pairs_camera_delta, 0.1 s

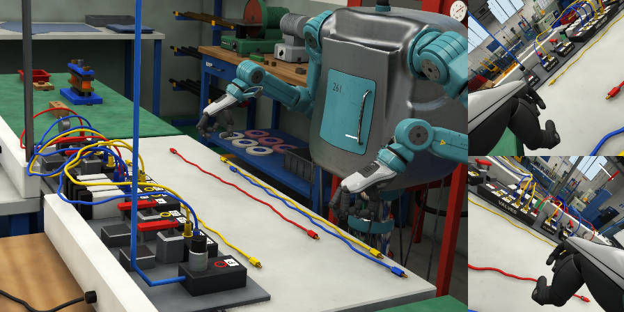R -55 -47 2064, -4 98 18, -97 1 -25, 16, tips 17 25 106, 17 69 107, 7 43 74. L 251 137 1495, -10 93 34, 93 -4 38, 16, tips 17 -25 107, 17 -69 108, 7 -43 74. Base. Camera 633, 6 -96 -28

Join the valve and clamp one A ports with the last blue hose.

R: position x=+19 y=+13 z=+27 rotation rx=+2.2 ry=-4.3 rz=-0.7 grip=+1 thumb thumb_x=+0 thumb_y=+0 thumb_z=+0 index index_x=+0 index_y=+0 index_z=+0 middle middle_x=+0 middle_y=+0 middle_z=+0 | L: position x=+39 y=+25 z=-10 rotation rx=-1.2 ry=-1.8 rz=-1.4 grip=+1 thumb thumb_x=+0 thumb_y=+0 thumb_z=+0 index index_x=+0 index_y=-1 index_z=+0 middle middle_x=+0 middle_y=+0 middle_z=+0 | base forward=+0 left=+0 turn_left=+0.0
